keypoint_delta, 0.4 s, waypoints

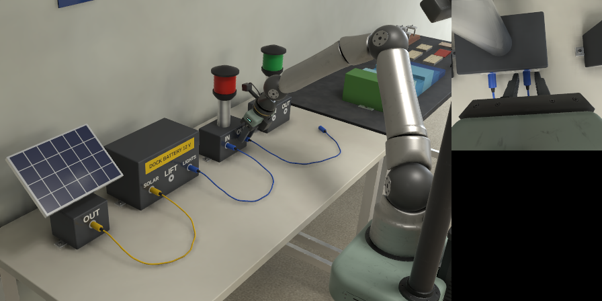R 87 842 1645, -37 89 28, 61 0 79, 33. Camera 900, 1 48 88, 100 -3 0

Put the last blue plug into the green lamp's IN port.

R506488494498501500509501506
